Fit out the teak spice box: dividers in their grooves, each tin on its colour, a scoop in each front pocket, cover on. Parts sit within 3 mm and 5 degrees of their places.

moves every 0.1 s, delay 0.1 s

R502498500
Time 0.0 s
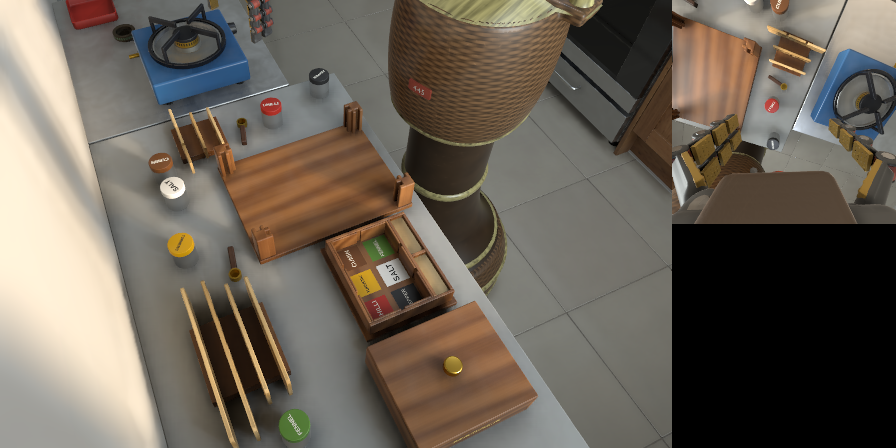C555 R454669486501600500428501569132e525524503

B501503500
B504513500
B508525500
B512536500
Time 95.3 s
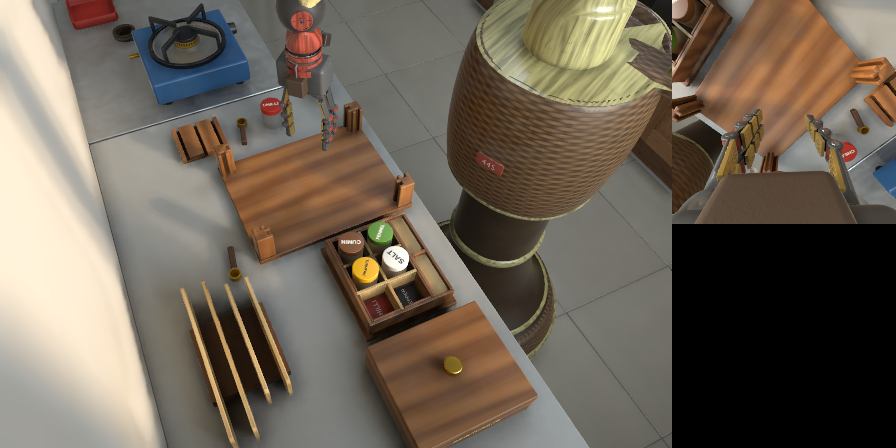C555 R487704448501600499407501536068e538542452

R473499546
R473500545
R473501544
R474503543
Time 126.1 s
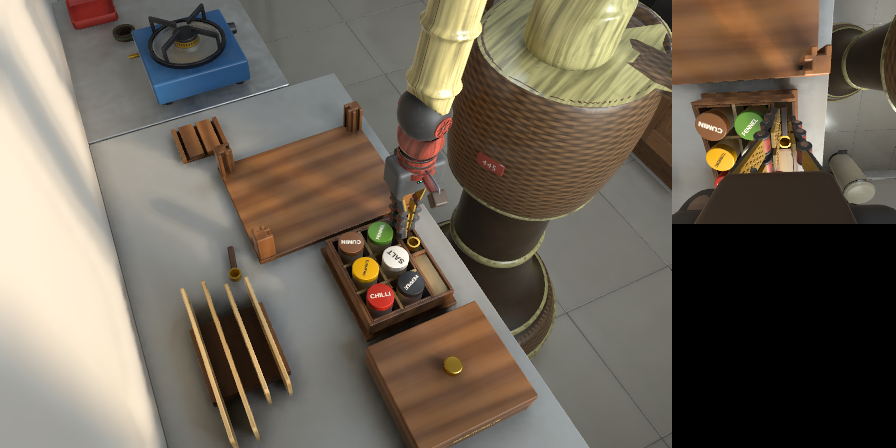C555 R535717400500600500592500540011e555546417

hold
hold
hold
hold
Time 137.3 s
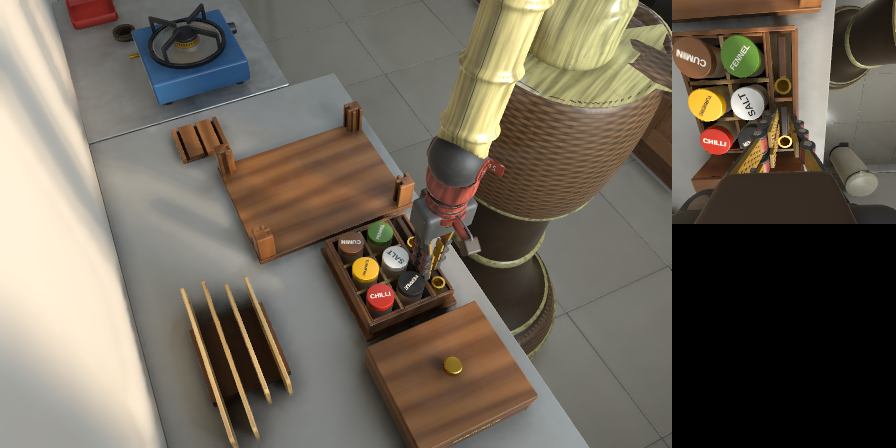C555 R544717378500600500592500540018e564548404

hold
R501491501
R501481501500497500530
R500470497500486500500
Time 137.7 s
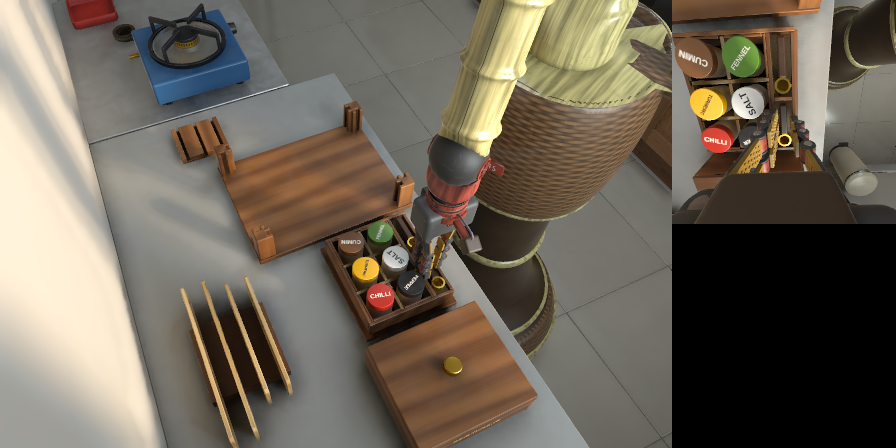C555 R545716378500600500592500540018e565547404

R501464493500476500500
R501464484500470500500
R501467476500468499500
R502475468501468499500
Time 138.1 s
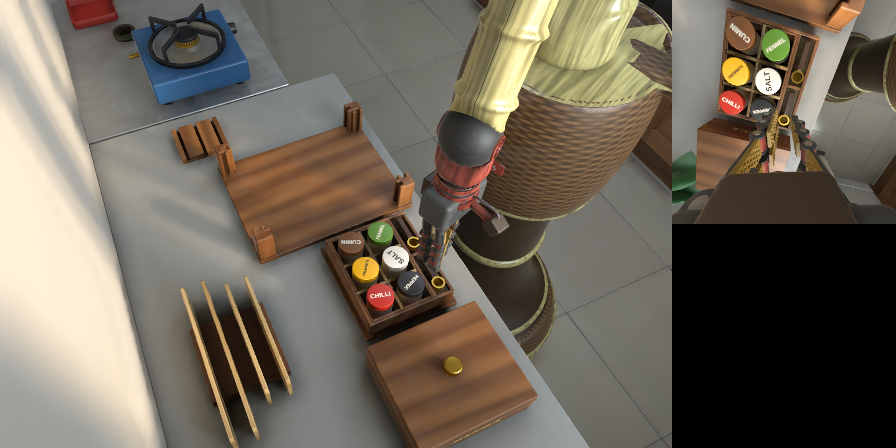C555 R545702374499600500575501566020e571538409

R502483463500468500500
R502490460500468500500
R503494459500469500500
R503497459500469500500
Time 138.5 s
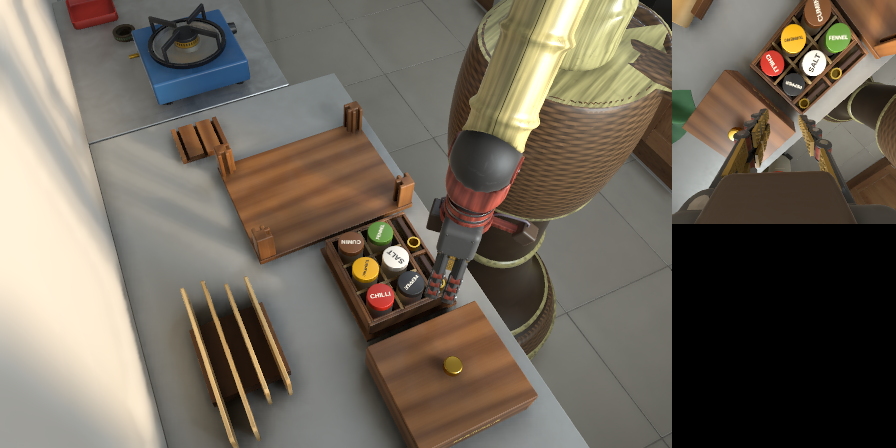C555 R546694355500600501529499596048e574536405

R503498460499468499500
R503500460499469499500
R503502462499470500500
R502505468499475500500
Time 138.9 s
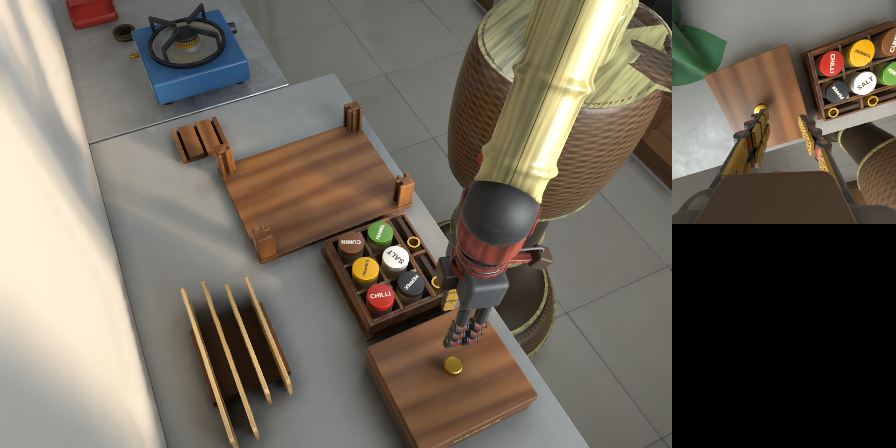C555 R547695337500600501481499598048e575541396

R502508476499481500500
R500510488499490500500
R500509497
R500505502499500500500
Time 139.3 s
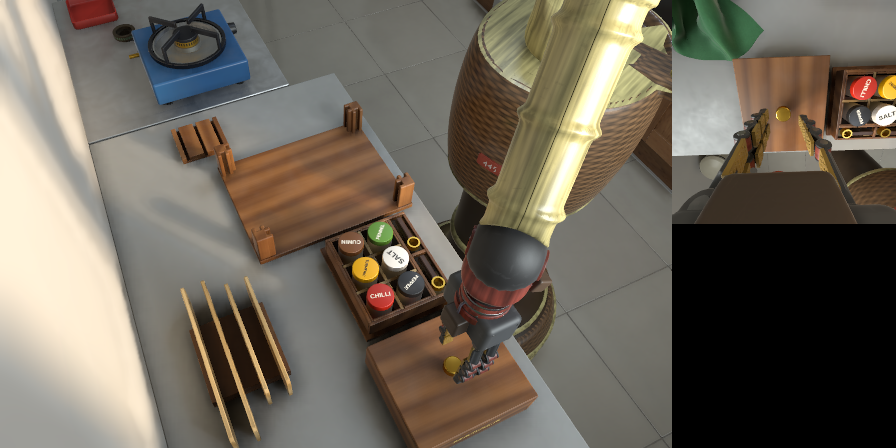C555 R548699328500600501459499591048e575547389

hold
hold
hold
hold
hold
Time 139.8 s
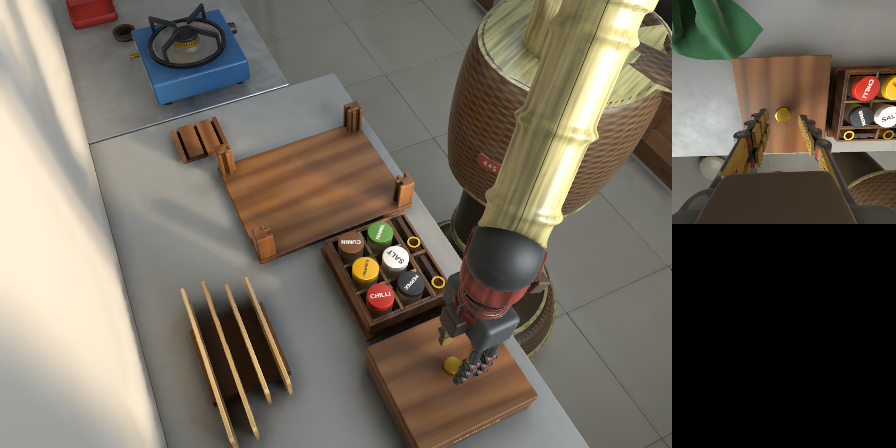C555 R548700328500600500459500591048e575548388

hold
hold
R501498502
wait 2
R500498501
R500501501
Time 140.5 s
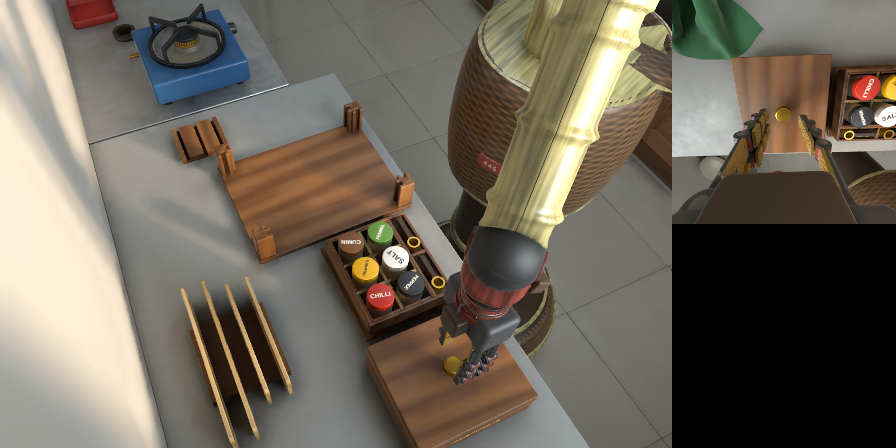C555 R548700328500600500459500591048e575548388

R500507501
R501514501
R501520501
R500520502499501500471
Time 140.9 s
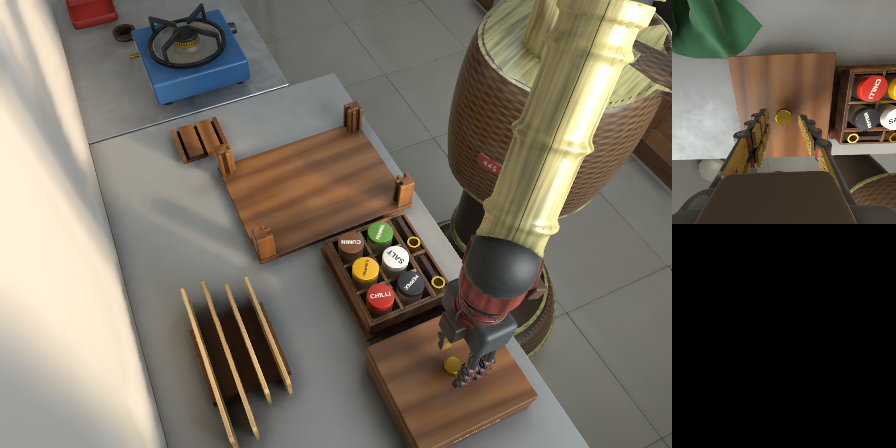C555 R548705327500600500459500591048e574551386

R500515502
R500506501
R500501502
hold
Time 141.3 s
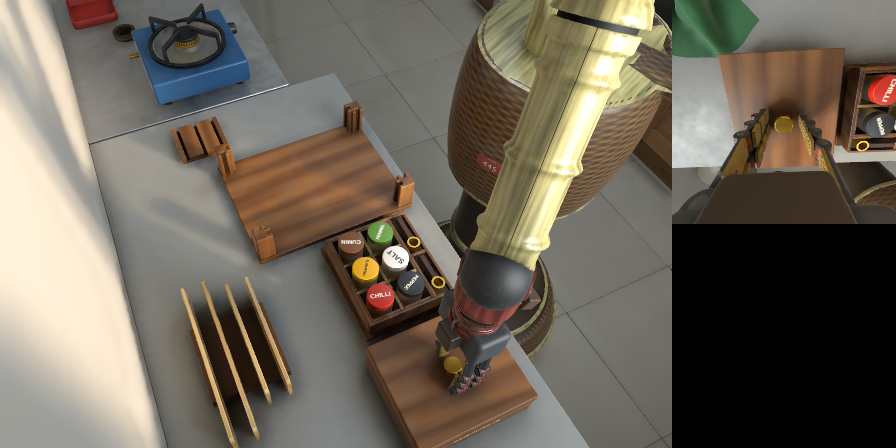C555 R548711327500600500460500592048e573556384

hold
R500498501
hold
hold
